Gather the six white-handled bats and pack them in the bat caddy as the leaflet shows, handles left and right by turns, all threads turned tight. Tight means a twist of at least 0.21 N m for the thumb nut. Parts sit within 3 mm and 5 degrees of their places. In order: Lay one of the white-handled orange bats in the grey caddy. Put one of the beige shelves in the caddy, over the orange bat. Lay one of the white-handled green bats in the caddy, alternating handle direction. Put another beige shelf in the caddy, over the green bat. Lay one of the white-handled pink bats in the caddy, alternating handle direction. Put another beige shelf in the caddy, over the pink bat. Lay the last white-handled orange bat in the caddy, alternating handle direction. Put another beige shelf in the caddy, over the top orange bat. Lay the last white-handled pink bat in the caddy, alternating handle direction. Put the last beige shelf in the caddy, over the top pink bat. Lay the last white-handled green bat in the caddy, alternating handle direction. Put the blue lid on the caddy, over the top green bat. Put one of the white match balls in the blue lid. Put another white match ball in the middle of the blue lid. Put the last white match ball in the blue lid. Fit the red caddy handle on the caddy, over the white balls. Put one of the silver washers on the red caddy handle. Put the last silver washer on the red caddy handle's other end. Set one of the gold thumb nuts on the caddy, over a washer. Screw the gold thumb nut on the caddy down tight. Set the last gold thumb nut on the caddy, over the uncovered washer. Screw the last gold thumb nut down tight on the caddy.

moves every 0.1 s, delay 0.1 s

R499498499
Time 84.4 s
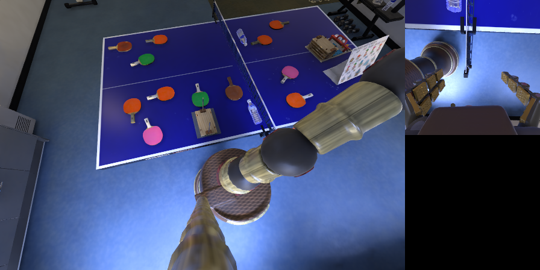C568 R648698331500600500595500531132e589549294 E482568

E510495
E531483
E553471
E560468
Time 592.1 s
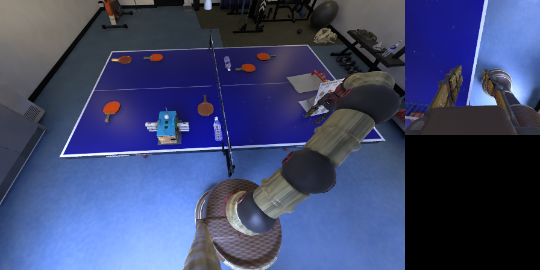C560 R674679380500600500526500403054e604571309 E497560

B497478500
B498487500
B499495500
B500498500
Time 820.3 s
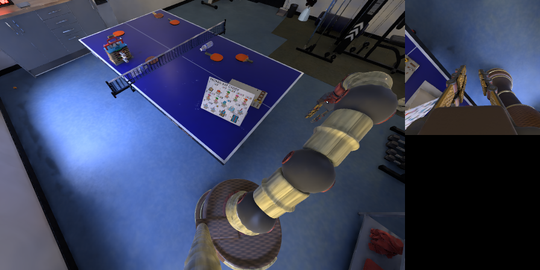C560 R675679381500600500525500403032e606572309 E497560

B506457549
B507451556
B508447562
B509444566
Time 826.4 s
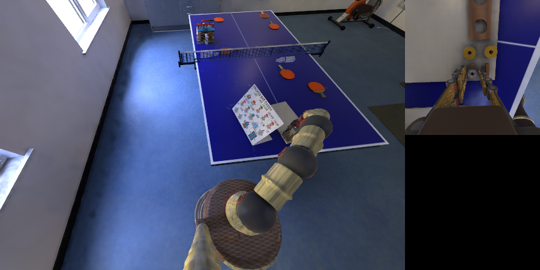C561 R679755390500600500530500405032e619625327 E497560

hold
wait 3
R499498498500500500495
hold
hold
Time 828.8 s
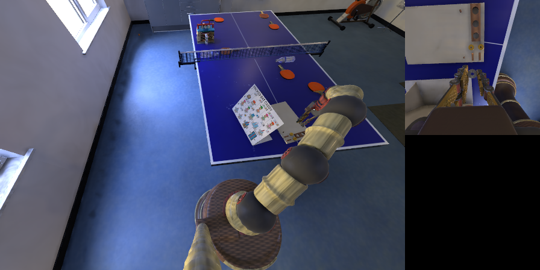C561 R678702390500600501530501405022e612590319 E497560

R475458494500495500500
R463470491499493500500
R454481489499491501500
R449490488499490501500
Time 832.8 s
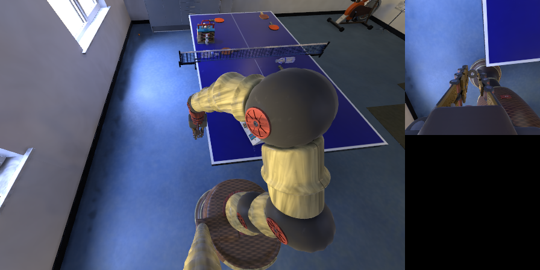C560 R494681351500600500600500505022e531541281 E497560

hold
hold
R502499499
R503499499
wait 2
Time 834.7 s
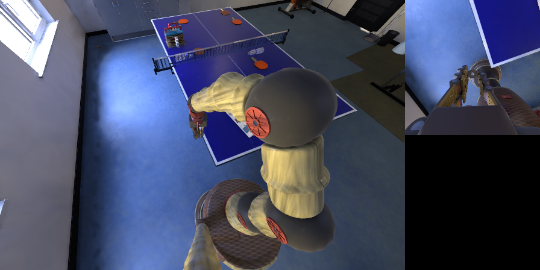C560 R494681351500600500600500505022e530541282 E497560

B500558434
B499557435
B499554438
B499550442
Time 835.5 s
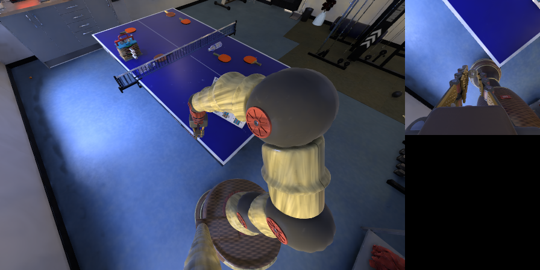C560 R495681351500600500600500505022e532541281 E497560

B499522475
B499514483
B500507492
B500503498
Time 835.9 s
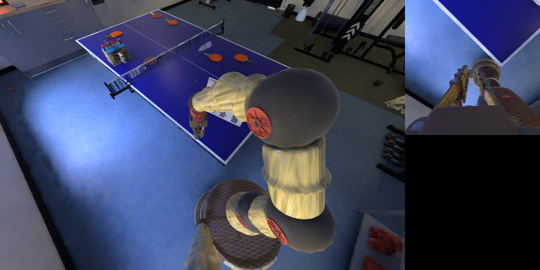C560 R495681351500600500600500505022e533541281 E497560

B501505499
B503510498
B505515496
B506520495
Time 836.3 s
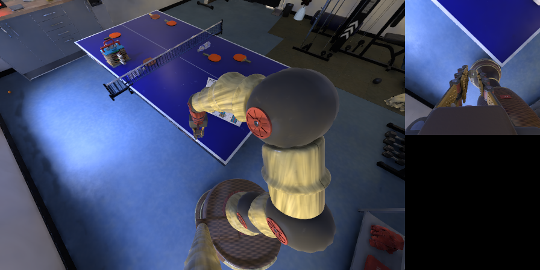C560 R494681351499600501600501505022e529541281 E497560

B508525494
B509530492
B510534491
B512538490
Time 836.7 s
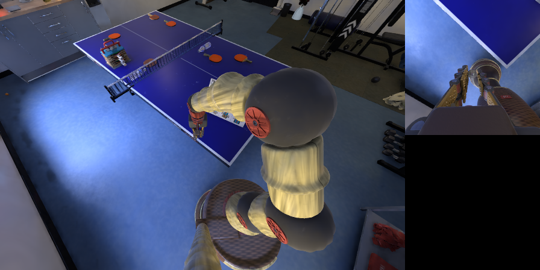C560 R494681351500600500600500505022e530541281 E497560

B513543489
B514547488
B515550487
B517553486
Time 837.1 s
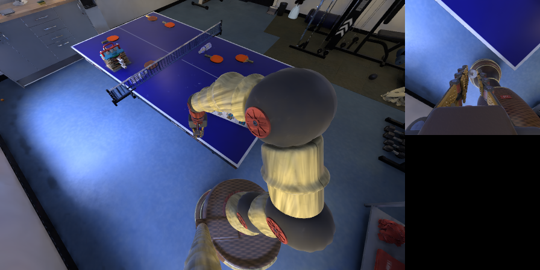C560 R494681351500600500600500505022e530541281 E497560

B518557486
B518560485
B519562484
B520565483
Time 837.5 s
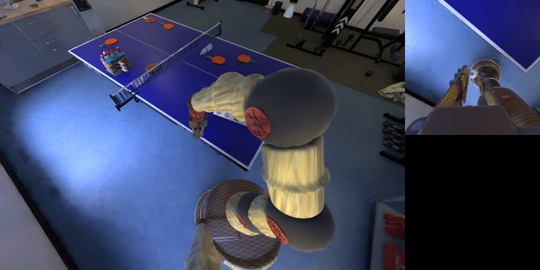C560 R494681351500600500600500505022e530541281 E497560

B521567483
B521568482
B521570482
B522571482
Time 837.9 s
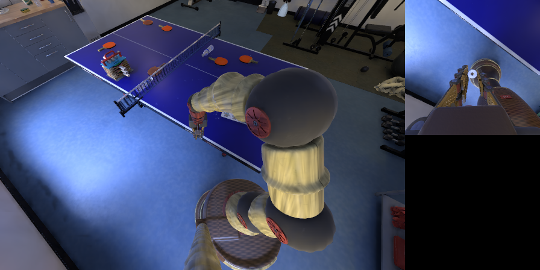C560 R494681351500600500600500505022e531541281 E497560

B523572481
B523572481
B522572481
B522572482
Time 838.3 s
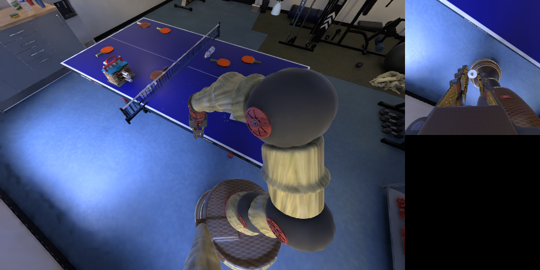C560 R494681351500600500600500505022e531541281 E497560

B522571482
B522570482
B521569482
B521568482
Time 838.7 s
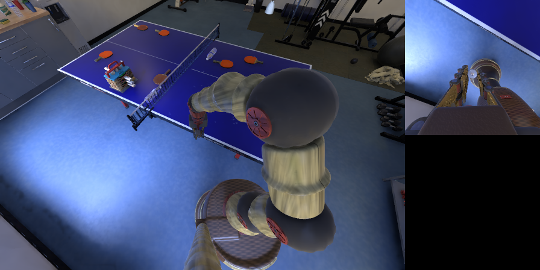C560 R494681351500600500600500505022e531541281 E497560

B521566483
B520563484
B518560484
B517558485
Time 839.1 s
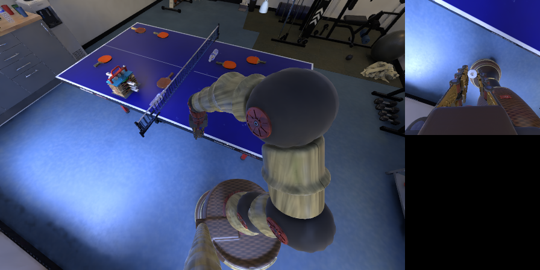C560 R495681351500600500600500505022e532541281 E497560

B517555486
B516552487
B515548488
B514544488
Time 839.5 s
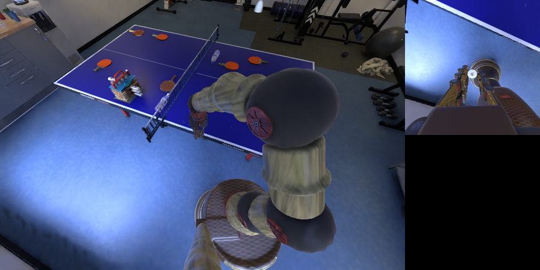C560 R495681351500600500600500505022e532541281 E497560

B512540489
B511536491
B510532492
B508527493
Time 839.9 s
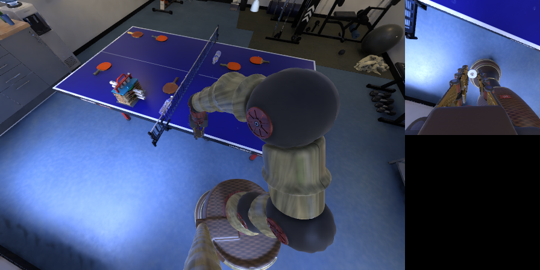C560 R495681351500600500600500505022e532541281 E497560

B506523494
B505518495
B504513497
B503508498
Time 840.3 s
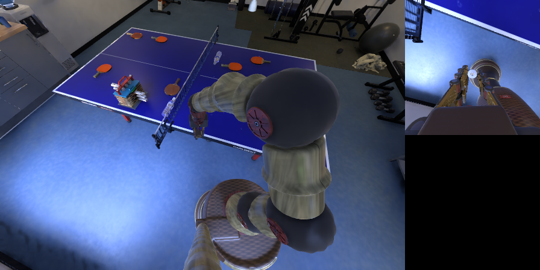C560 R495681351500600500600500505022e532541281 E497560

hold
hold
hold
hold
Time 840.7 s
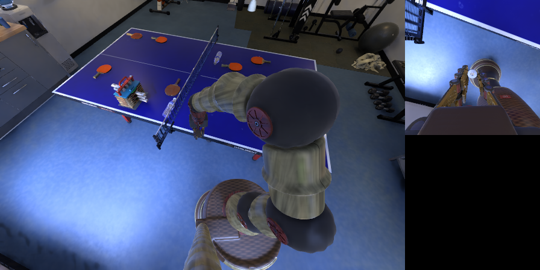C560 R495681351500600500600500505022e532541281 E497560

hold
hold
B501503499
B502507498
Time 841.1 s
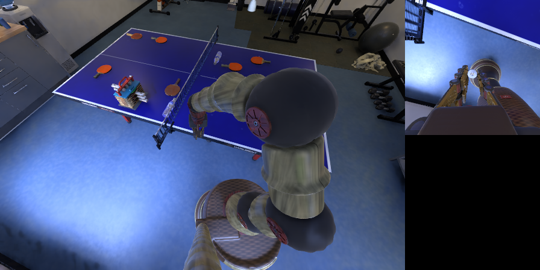C560 R494681351500600500600500505022e531541281 E497560

B503512498
B504517497
B505521495
B507526494
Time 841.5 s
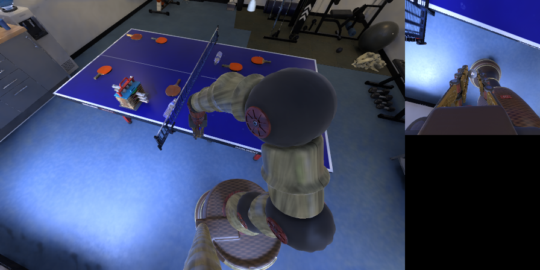C560 R493681351500600500600500505022e530541281 E497560

B508531493
B509536492
B510540491
B511544490
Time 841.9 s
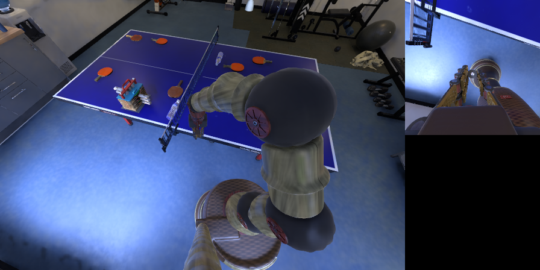C560 R494681351500600500600500505022e530541281 E497560

B512548489
B514552488
B515555487
B515558487
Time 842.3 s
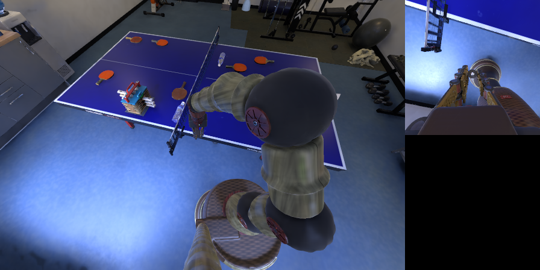C560 R494681351500600500600500505022e530541282 E497560

B516561487
B517564486
B517566485
B517568484
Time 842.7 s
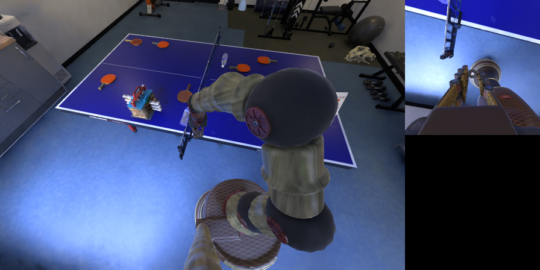C560 R494681351500600500600500505022e530541281 E497560

B518570484
B519571484
B519572484
B519573484
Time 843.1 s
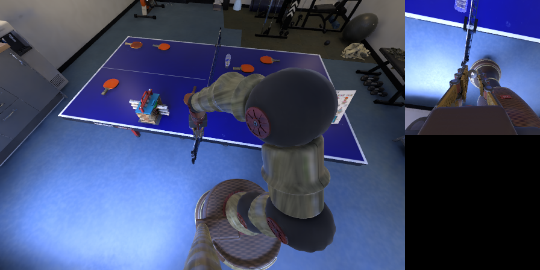C560 R494681351500600500600500505022e531541282 E497560

B519573483
B520573483
B519572484
B519571484
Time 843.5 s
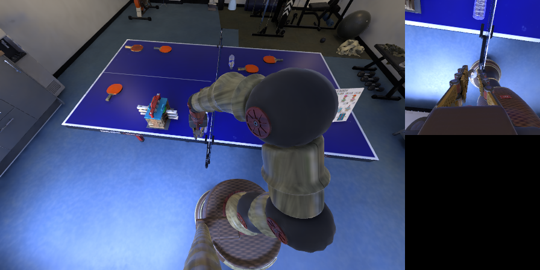C560 R494681351500600500600500505022e531541281 E497560

B519571484
B518570484
B517568485
B517565485
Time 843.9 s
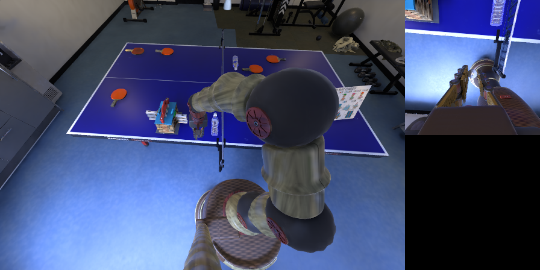C560 R494681351500600500600500505022e531541281 E497560

B517563486
B516561486
B515558487
B514554488
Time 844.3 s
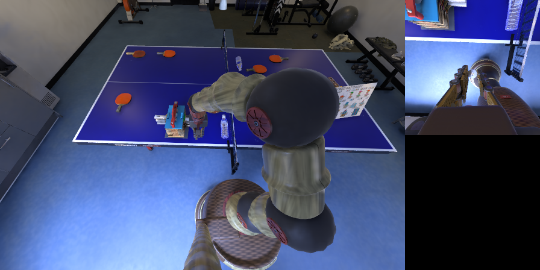C560 R495681351500600500600500505022e531541281 E497560

B513551488
B512547489
B511543490
B510539491
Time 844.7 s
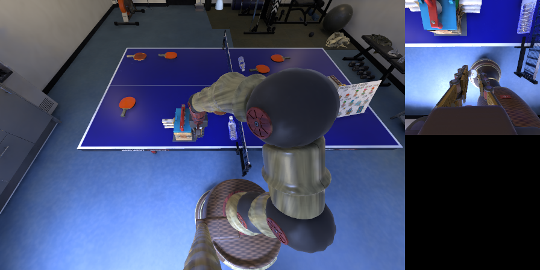C560 R495681351500600500600500505022e532541281 E497560

B509535492
B508531493
B507526495
B506521496
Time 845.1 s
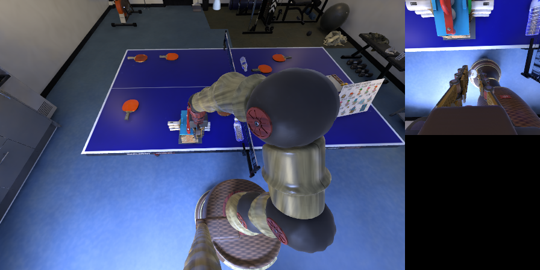C560 R495681351500600500600500505022e532541281 E497560

B504516496
B502511497
B501506499
B503503500
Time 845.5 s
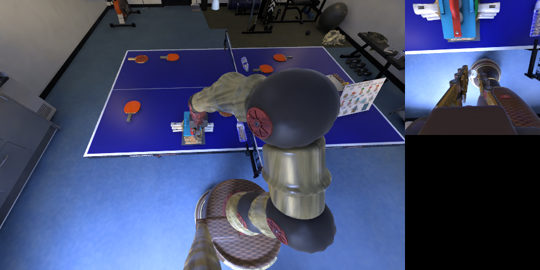C560 R495681350500600500600500505022e532541280 E497560

B509503500
B517506500
B525510500
B531513500
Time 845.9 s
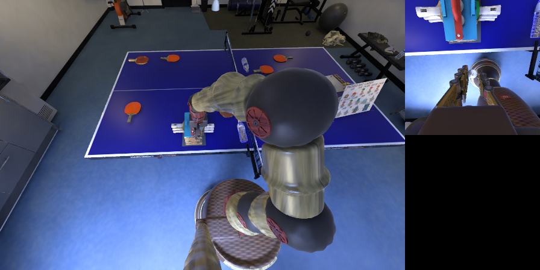C560 R494680352500600501600500505022e530541283 E497560

B534514500
B534513500
B530512500
B524509500
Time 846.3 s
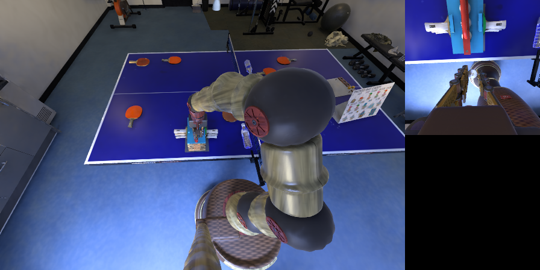C560 R494681351500600500600500505022e531541281 E497560

B515506500
hold
hold
hold
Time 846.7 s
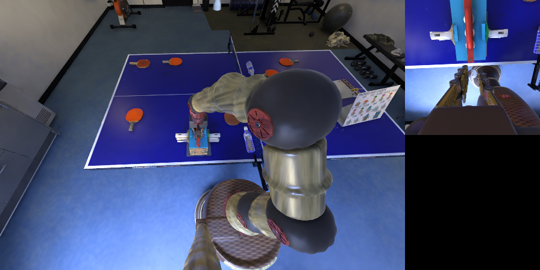C561 R495681349500600500600500505022e532540279 E497560

hold
hold
R500504502
R500509501
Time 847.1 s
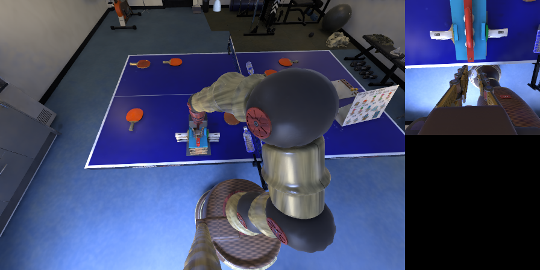C560 R494681351500600500600500505022e531541281 E497560

R499517502500500500500
R498524505
R498531507499500500500
R498534506
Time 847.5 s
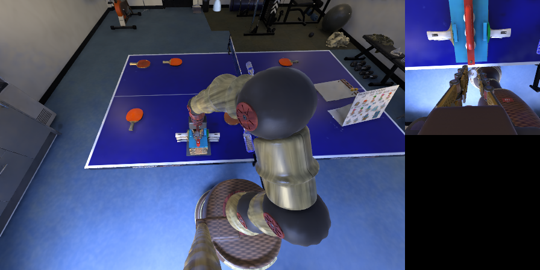C560 R493688353500600500600500505022e528544287 E497560

R499529503
R501521500
R502513498
R502508498
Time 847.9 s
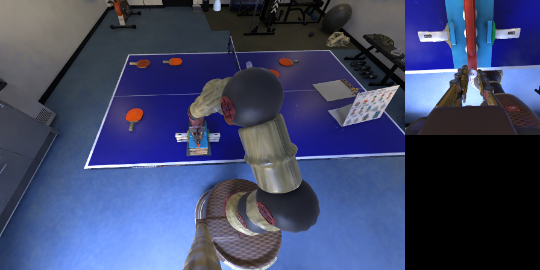C560 R493702354501600498600500505022e524551295 E497560

R501503500
hold
hold
hold
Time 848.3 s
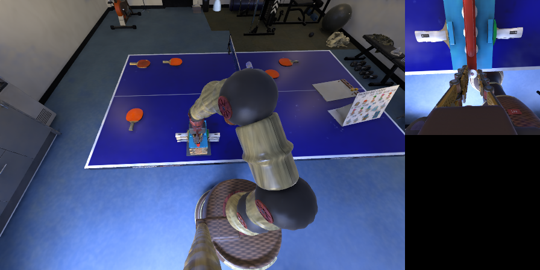C560 R493704354500600499600500505022e523552297 E497560

R501498498
R501500498
R501501498
R500502499
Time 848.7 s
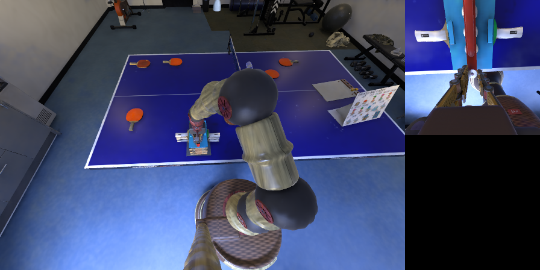C560 R493705354500600499600500505022e523552297 E497560

R500502499
R501503498
R501503498
R501503499
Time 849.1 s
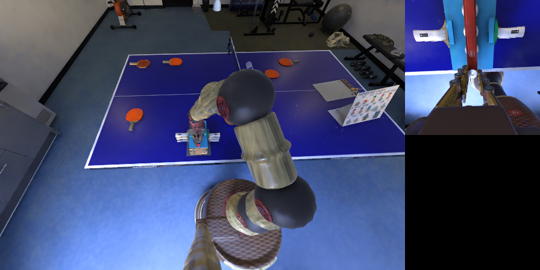C560 R493707354500600499600500505022e522553298 E497560

R501503499
R501504499
R501504499
R502503499
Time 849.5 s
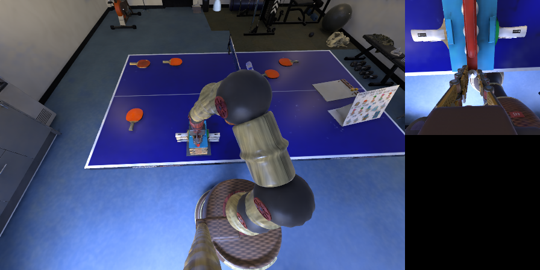C560 R492709354500600499600500505022e521554299 E497560

R501498499
hold
hold
hold
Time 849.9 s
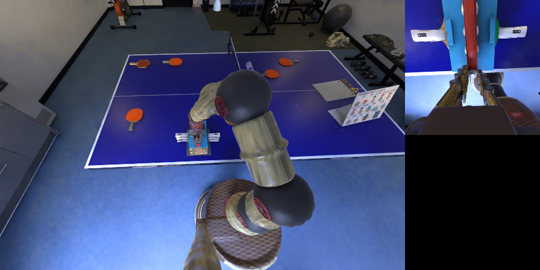C560 R492708354500600499600500505022e521554299 E497560

hold
hold
R501498499500500500510
hold
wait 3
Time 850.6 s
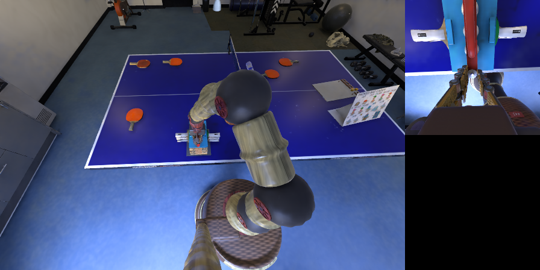C560 R492708354500600499600500505025e521554299 E497560

hold
R502499499
hold
hold
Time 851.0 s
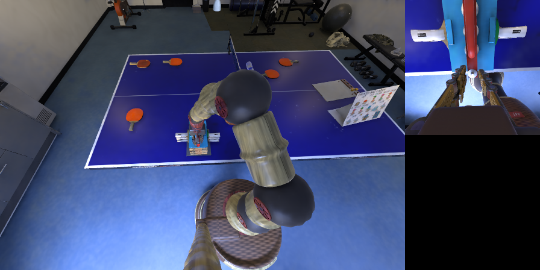C560 R493709354500600499600500505032e521554299 E497560

hold
R501492499
R501485499
R501477499
R501472499
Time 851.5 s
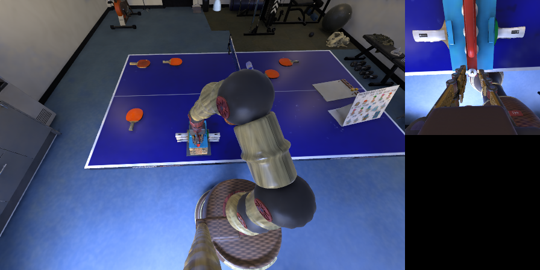C560 R493706354500600499600500505032e522553298 E497560

R501464499
R502459499500500500504
R509461500
R519468502
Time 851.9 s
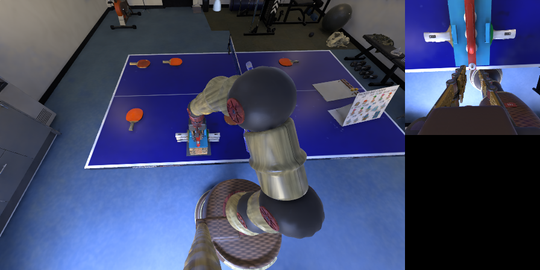C560 R493692354500600499600500505032e527546290 E497560

R532479505
R543489506
R551496506
R553498506
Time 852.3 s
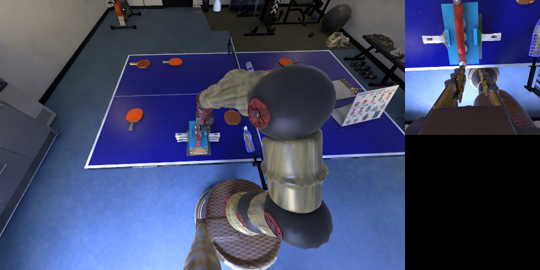C560 R505682356500600499600500505036e534542285 E497560

R553498506
R553498506
R554498506
R554498507
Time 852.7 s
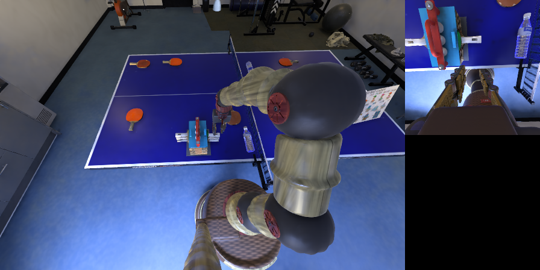C560 R527682359499600499600501505036e541541284 E497560

R554498507
R554498507
R554498506
R553498506
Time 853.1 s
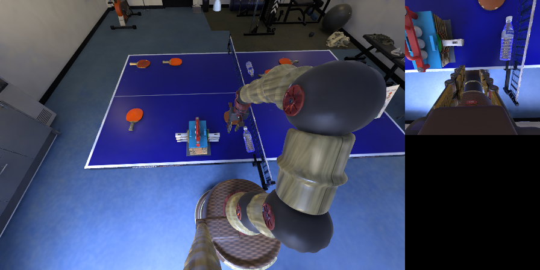C560 R549681363499600499600501505036e548541285 E497560

R553498507
R554498507
R554498507
R553498507
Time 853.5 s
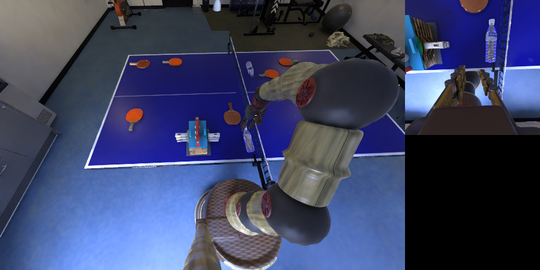C560 R572681366499600499600501505036e556542289 E497560

R553498507501499498500
R553498507
R553498507
R553498507500500499500
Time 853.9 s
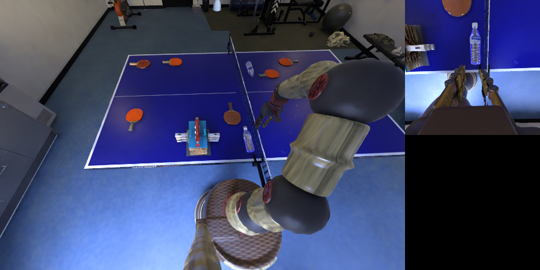C560 R594680369499600500600501506036e564545293 E497560

R553498507
R552498507
R551498507
R551497507
